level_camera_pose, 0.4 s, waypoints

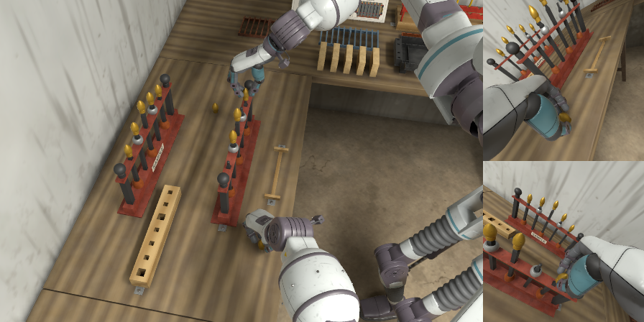R 13 946 1057, 0 100 0, -98 0 19, 11, tips 21 43 153, 34 74 154, 9 75 154. L 57 1137 633, 1 100 0, 63 0 -78, 25, tips 21 -35 153, 33 -81 154, 9 -81 155. Camera 1172, 0 77 63, 100 0 0
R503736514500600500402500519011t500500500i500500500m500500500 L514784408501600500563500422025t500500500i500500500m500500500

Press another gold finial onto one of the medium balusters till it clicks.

R503738514500600500402500519000t501517494i498491497m500490495 L514784408500600500563500422025m500499500
